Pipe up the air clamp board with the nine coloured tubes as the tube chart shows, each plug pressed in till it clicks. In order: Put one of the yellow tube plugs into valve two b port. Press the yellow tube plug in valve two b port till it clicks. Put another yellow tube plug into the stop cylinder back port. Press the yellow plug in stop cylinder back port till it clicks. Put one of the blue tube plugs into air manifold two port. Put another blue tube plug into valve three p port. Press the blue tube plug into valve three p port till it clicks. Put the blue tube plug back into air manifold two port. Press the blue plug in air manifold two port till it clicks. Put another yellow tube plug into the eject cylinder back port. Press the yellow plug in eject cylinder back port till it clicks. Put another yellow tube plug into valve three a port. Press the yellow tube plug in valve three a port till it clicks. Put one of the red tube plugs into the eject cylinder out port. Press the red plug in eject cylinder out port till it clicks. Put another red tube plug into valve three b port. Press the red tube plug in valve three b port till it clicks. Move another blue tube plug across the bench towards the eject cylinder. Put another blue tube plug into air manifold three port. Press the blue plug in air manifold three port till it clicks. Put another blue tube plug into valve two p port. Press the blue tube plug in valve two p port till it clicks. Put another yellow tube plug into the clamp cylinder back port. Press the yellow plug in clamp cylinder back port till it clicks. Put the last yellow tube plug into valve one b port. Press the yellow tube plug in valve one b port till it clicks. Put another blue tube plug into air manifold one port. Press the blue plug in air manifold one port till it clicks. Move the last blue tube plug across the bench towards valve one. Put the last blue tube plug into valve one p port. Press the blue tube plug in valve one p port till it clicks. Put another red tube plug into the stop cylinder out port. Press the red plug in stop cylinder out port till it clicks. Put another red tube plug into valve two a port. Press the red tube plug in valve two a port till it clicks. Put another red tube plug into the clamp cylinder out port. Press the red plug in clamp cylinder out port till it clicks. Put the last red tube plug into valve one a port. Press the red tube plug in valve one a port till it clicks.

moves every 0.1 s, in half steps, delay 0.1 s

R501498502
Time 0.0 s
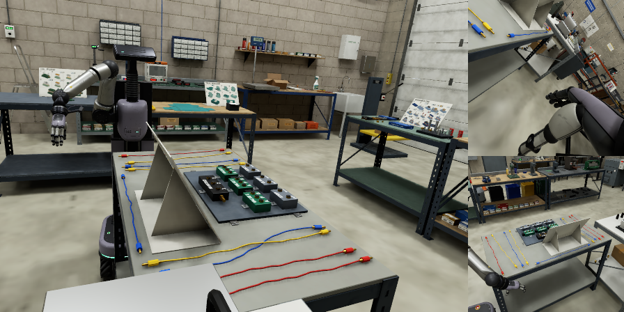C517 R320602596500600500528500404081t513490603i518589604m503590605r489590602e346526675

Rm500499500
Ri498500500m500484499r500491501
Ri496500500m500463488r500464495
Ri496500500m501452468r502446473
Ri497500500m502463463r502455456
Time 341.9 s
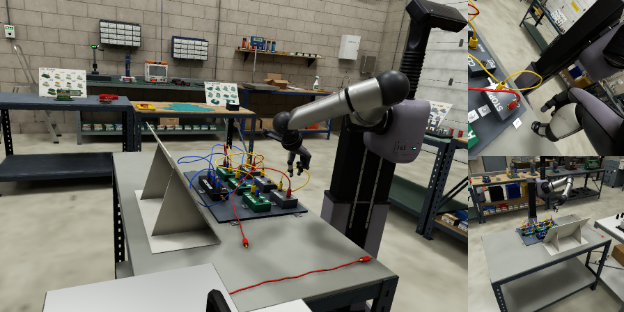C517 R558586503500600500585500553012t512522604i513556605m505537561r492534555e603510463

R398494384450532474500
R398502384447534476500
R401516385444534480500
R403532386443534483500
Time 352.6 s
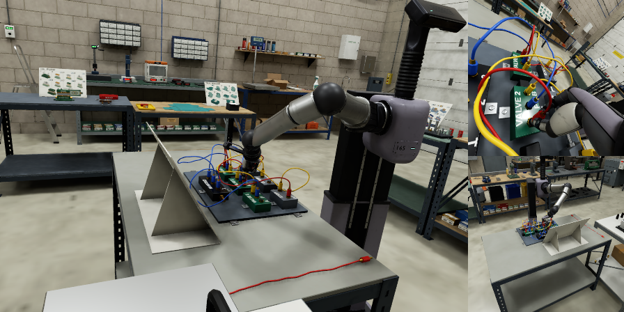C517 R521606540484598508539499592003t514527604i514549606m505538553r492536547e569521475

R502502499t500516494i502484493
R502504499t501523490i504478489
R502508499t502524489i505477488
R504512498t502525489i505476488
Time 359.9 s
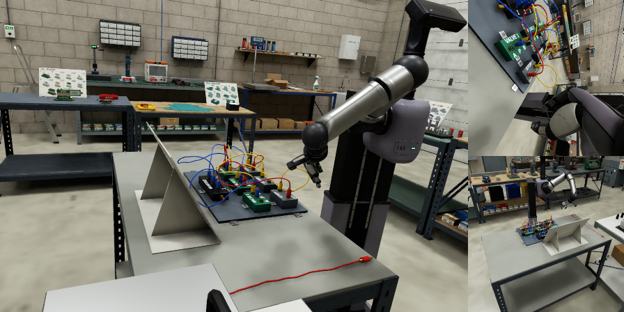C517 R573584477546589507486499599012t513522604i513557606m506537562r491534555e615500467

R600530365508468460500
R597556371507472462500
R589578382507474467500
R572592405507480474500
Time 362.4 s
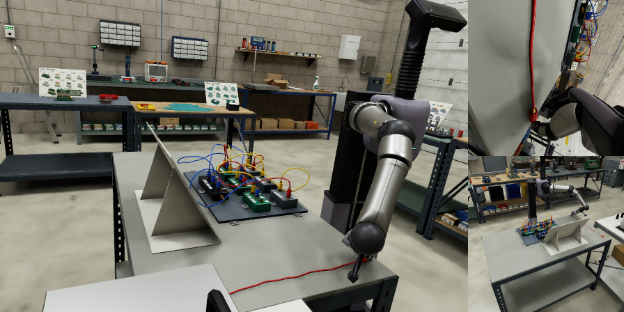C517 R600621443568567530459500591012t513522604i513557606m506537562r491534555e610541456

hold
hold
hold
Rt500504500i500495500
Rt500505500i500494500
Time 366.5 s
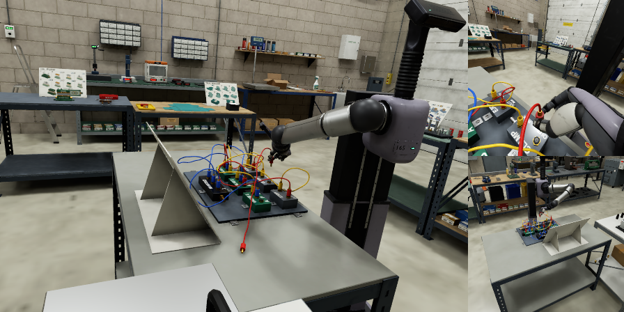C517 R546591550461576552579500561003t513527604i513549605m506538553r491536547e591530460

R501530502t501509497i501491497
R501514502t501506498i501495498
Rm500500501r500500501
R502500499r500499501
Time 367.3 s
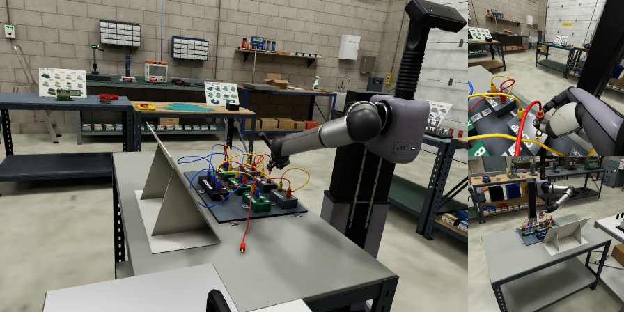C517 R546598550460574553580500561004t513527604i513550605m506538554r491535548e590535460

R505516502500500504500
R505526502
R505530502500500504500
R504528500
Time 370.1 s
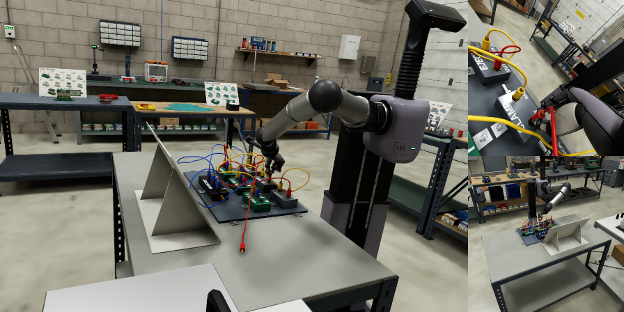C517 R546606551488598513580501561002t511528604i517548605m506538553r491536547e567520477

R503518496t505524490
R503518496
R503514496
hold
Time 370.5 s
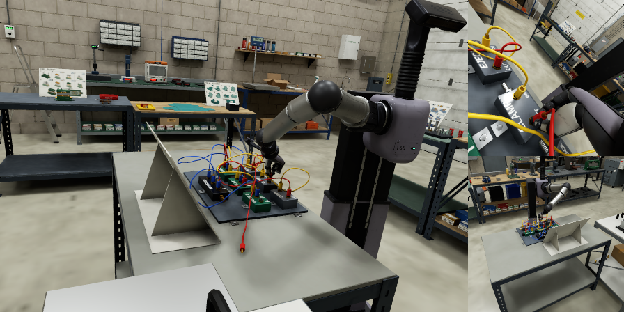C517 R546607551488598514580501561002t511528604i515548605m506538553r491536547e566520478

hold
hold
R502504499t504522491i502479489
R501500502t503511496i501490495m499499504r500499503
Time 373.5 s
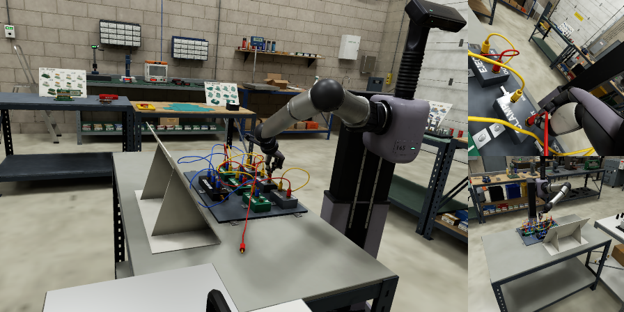C517 R546603550491599513580499561000t513531604i514547605m505537562r492534555e568519477

R502534499t501514495i502485494m500500497r500500498
R501538497t502515494i503485494
R497540495t501511496i502490496r499500497
R495532496t500508498i501494498m501500497
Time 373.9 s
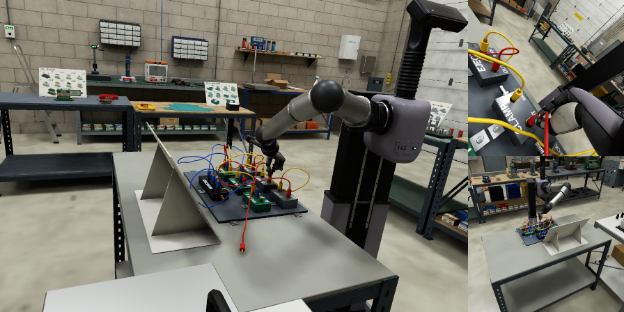C517 R547605551491599514580499560000t513531604i514544604m505537560r492534554e567520477

R493528499t498507498r500500498
R494516497t499508498m500500497r500500498
R494502497m500500497r500500498
R495500496
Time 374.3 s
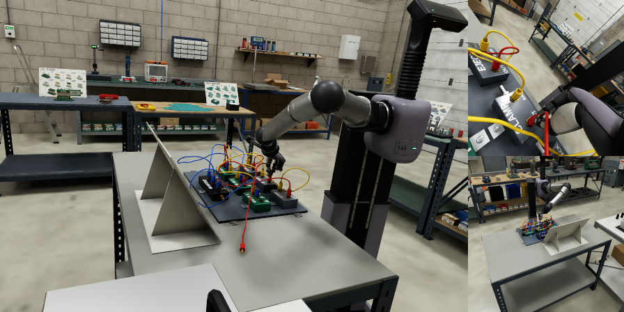C517 R547605551490598514580499561000t513531604i514544605m506537557r492534552e567521477

Rt500506498i501494498m500500498r500500498
R499502498t501504499i501495499r500501498
Ri501496499m500501500r500501499
Rt500503499m500500502r500501501
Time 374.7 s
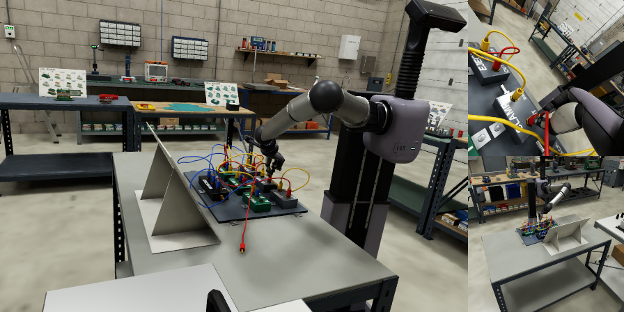C517 R546604550491599513580499560000t513531604i514546606m505537555r492534549e567520477

Ri500496499m500500503
R500502500t500502499i500498499r500500502
R500500500t500498500i499502500m500499503r500499503
R502500499497500499500t500494500i499508499m500500502r500499504
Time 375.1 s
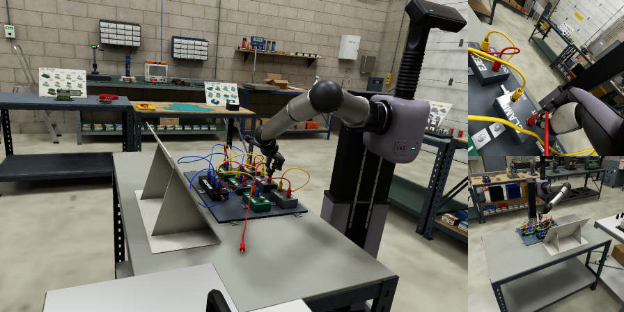C517 R546604550491599513580499561000t512530604i514547606m505537557r492535551e567520477

Rt500492501i499509500m500500502r500499504
R508488494t500493500i499509499m500500502r500500503
R516470483t500496500i499505500m500500502
R523440467502502504500i500502500m500500502
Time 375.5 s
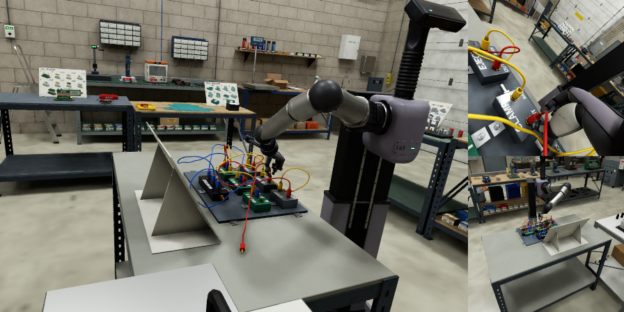C517 R546604550491599512580499561010t512523605i513556605m505537560r492534555e567520477

R525412457507506505500m500500502
R512402433511512508500
R489418402516518509500i500499500
R465446371516524509500
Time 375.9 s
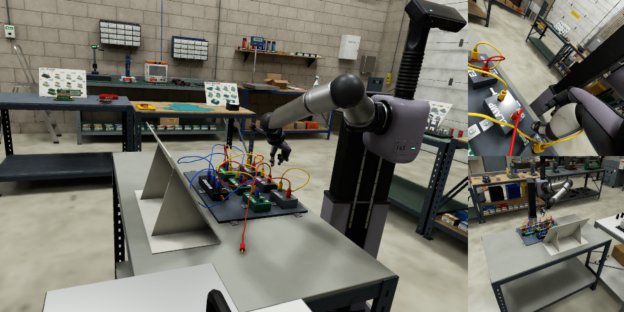C517 R549590541488598517582500557012t512522604i513557605m505537562r492534555e578515470

R452472351513528507500
R448488342504532503500
R445496341495534498500
R446498343480536492500
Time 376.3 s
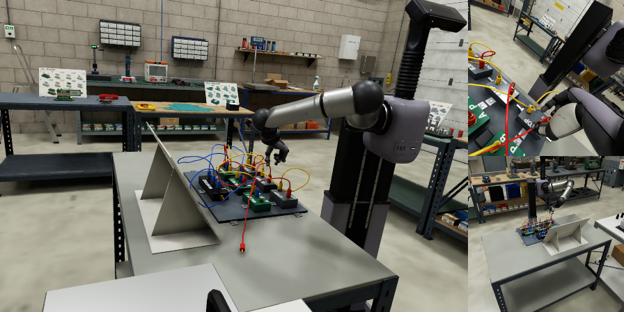C517 R541585517488596525590500543012t512522604i513556605m505537562r492534555e589518464

R445500346467536488500
R444500348451536485500
R443502351438536485500
R447508358427534487500
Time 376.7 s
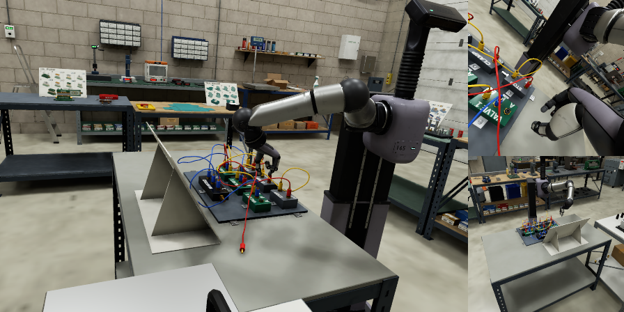C517 R532585490498600508597500523012t512522604i513556605m505537562r492534555e581517468

R448520364420532490500
R453542373417530492500
R458566382414528496500
R463584400419524498500
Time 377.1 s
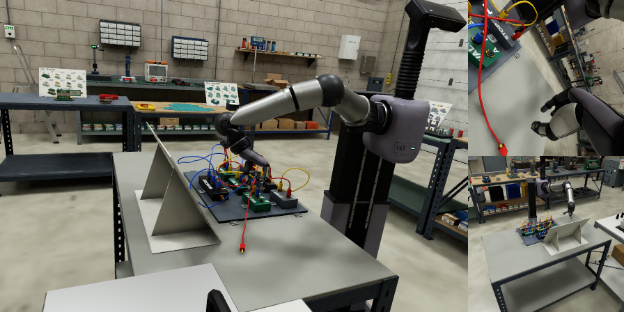C517 R524589466502594465600500506012t512522604i513556605m505537562r492534555e568516478

R471590420430520501500
R479580443449516502500
R485562463468510503500
R490542478
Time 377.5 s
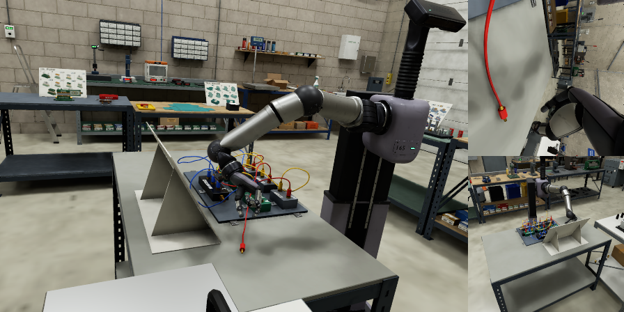C517 R519603452498574433600499496012t512522604i513556605m505537562r492534555e557525487

R493526488492504502500
R499514494496502502500
hold
hold
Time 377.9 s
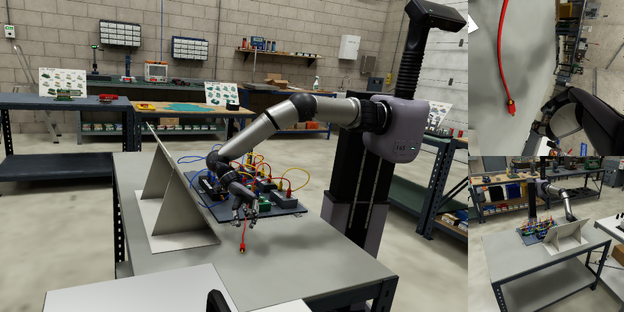C517 R518608449496571430600500494012t512522604i513556605m505537562r492534555e554530490

hold
hold
R502518499
R502540499500502500500
R502562499
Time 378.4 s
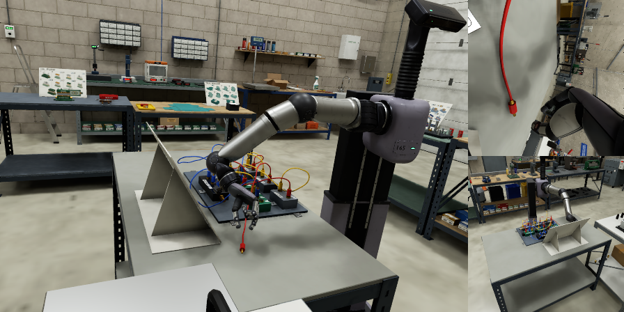C517 R518609449496571430600500494012t512522604i513556605m505537562r492534555e554531490

R501570502
R501562502
R501546502
R501528502
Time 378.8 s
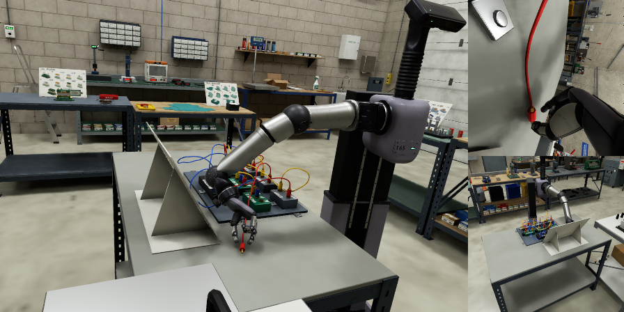C517 R518621449495571430600500493012t512522604i513556605m505537562r492534555e552540493

R503514501
R503506501
hold
hold
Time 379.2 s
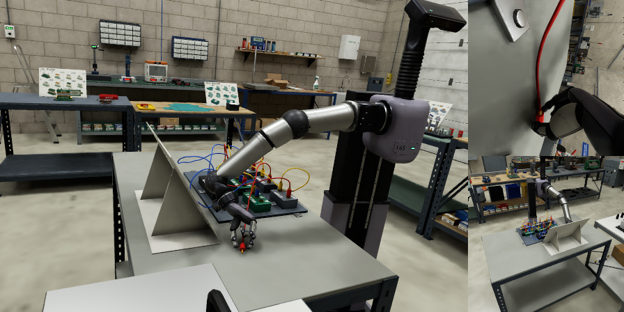C517 R517624449495571430600500493012t512522604i513556605m505537562r492534555e552544494

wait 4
R504496503
hold
hold
hold
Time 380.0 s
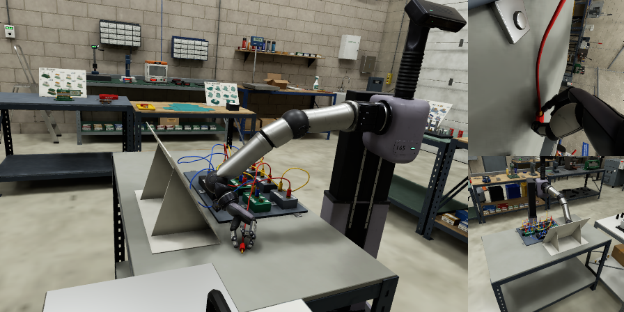C517 R518624449495571430600500493012t512522604i513556605m505537562r492534555e552544494

hold
Rt500505500i500496500
hold
Ri500495500
Rt500504500i500495500
Rt500504500i500495500
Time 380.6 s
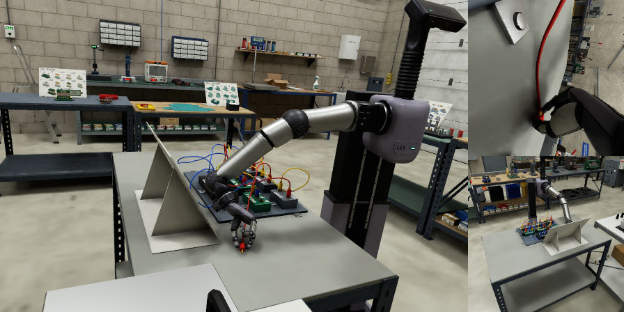C517 R518624449495571430600500493006t512526604i513553605m505537562r492534555e552544494

Rt500501500i500499500
Rt501504498i501495498m500500499r500500499
Rt501509497i501491497m500500497r500500498
R504490500t501513495i502487495
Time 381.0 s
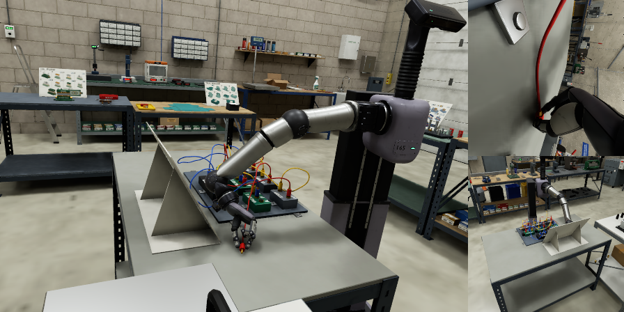C517 R518623449495571430600500493004t513527604i513550605m505537562r492534555e552544494

R503476501t501514495m500500497r500500498e506480490
R506450499504494500500i502487495m500500497r500500498
R510422502512484501500r500500498
R515398503523468501500m500500497r500500498
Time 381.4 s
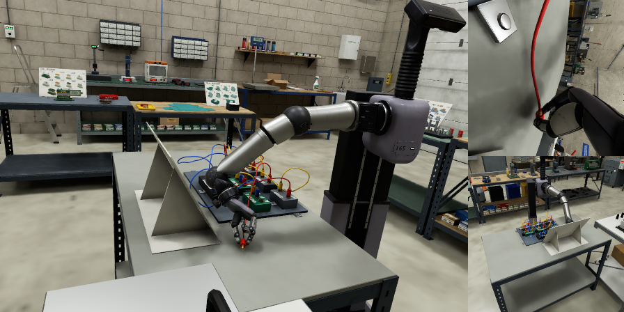C517 R518619449496572430600500494002t512529604i513550605m506537558r492534552e552541492

R520388508533454503500r500500498
R520388512541442505500
R518392513546438510500t502513496m500500498r500500498
R516402521549438515500
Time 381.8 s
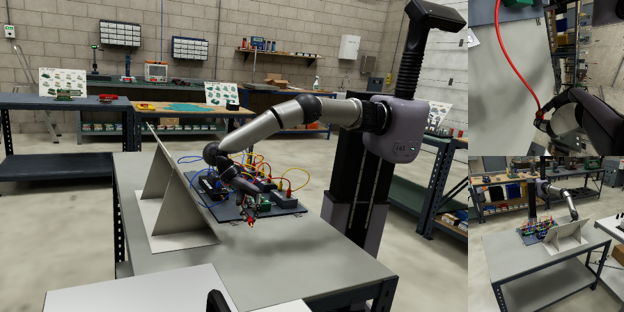C517 R521601451511584446598501521002t512529604i513550605m506537556r492534550e556531486

R516416534549438519500
R516432548550440526500m500501498r500501498
R516448560549442528500
R516464564547446534500
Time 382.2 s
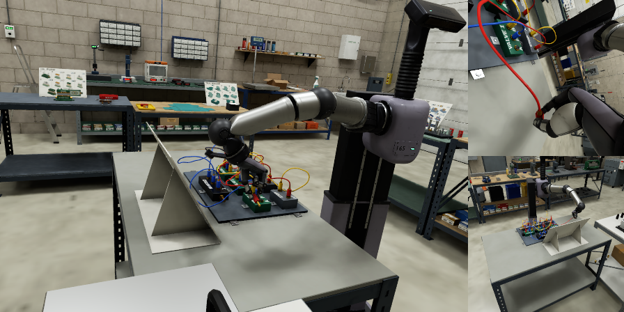C517 R523588458514596477584501555003t513528604i513550605m506538554r492534548e564525479

R515478571546448539500e607474429
R519488578545450546500r500501499
R526494588543452552500
R535498599543456554500
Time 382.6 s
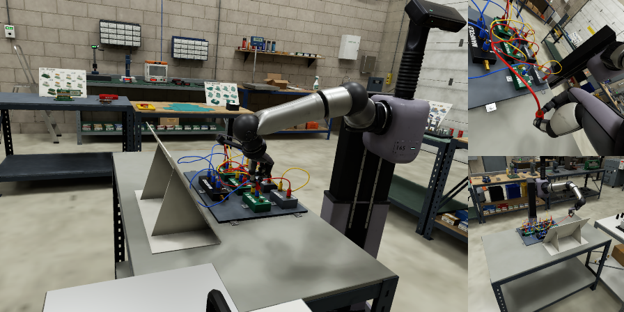C517 R525585470493600505564501577003t513528604i513550605m506538553r492535547e581519467

R541502612541460560500
R546512625538468563500
R549524635537474564500
R547540627530482557500
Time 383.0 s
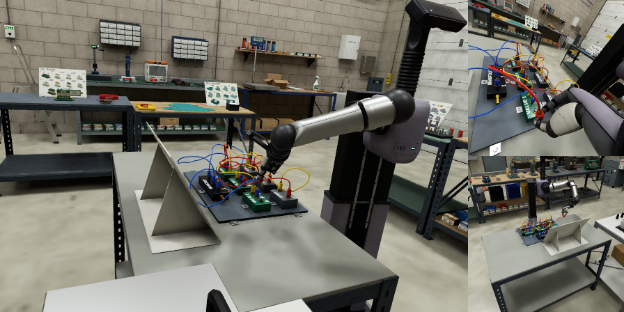C517 R530585489457588521545501589003t513528604i513550605m506538553r492536547e607521458

R536556601522488545500
R524562567513494529500
R513556536
R507542517
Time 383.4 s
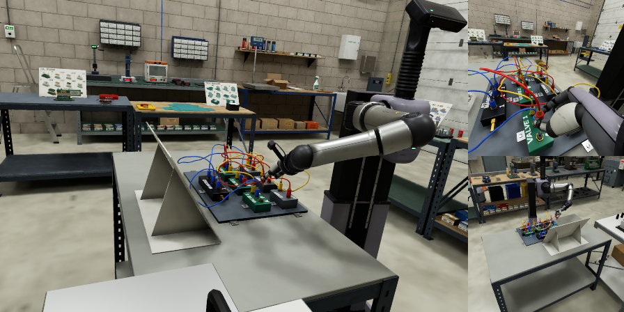C517 R535594505435571527539500592003t513528604i513550605m506538553r492536547e622535457

R504526507
R504514503
hold
hold
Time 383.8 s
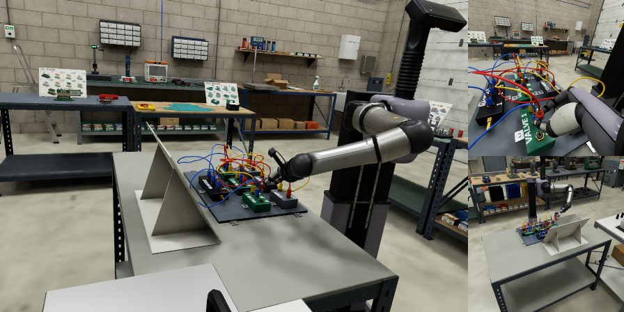C517 R535598506435571528539500592003t513528604i513550605m506538553r492536547e622539456

hold
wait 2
R502506499504500503500
R502516499505500504500
R503526501506500506500
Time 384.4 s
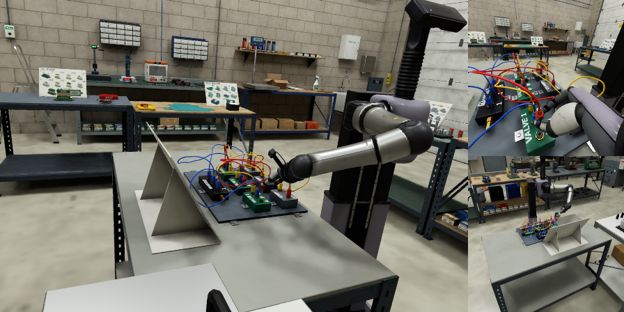C517 R535599506434570528539499592003t513528604i513550605m506538553r492536547e622540456

R503530501
R503528501
R503524501
R503518501
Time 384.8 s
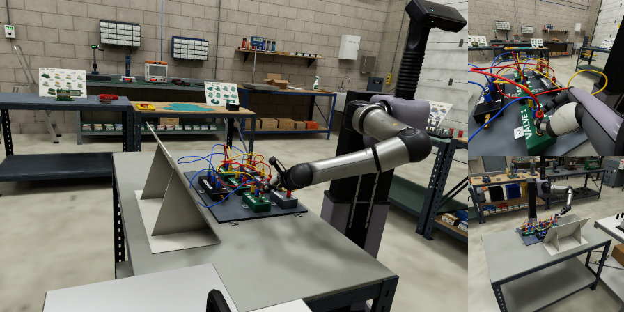C517 R535604506433568530539498592003t513528604i513550605m506538553r492536547e623545457

R501514502
R501508502498500496500
R501504502497500490500
R498500501490500478500
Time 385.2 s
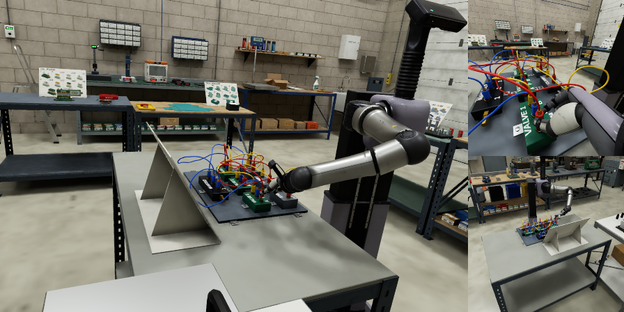C517 R535606506433569529539498592003t513528604i513550605m506538553r492536547e622547457

R496498502486500465500
R495498503481500456500
R495498503479500452500
R496498505479500452500
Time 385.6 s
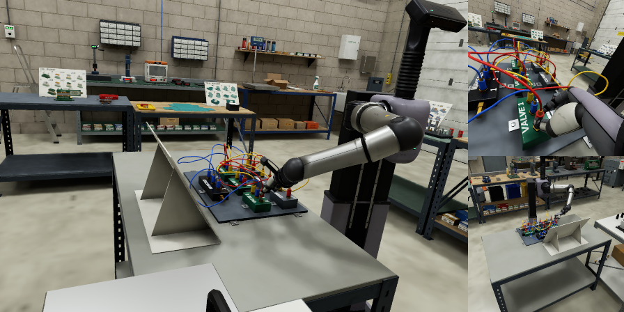C517 R535606506448582524539498592003t514528604i513550605m506538553r492536547e614538456

R497498504478500450500
R497498504478500450500
R496500502480502454500
R498500501487500466500
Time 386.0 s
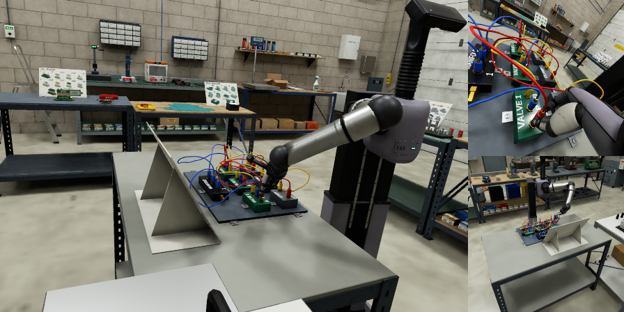C517 R535606506473596513539498592003t514528604i513550605m506538553r492536547e600526458

R500500500492500481500
hold
Rt499513495
R503502501
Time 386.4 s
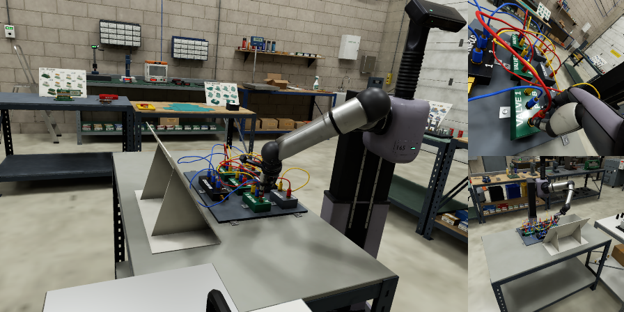C517 R535606506484598509539498592003t514528604i513550605m506538553r492536547e593522461

R503502501
Rt500520492i504481491
R504502500t500523490i504477489
R504506498
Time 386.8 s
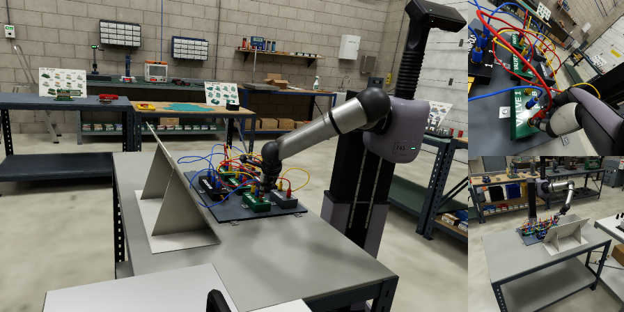C517 R535606506484598509539498592003t514528604i513549605m506538553r492536547e593522461

R504512498t501524490
R504516498
R504518500
R504514500
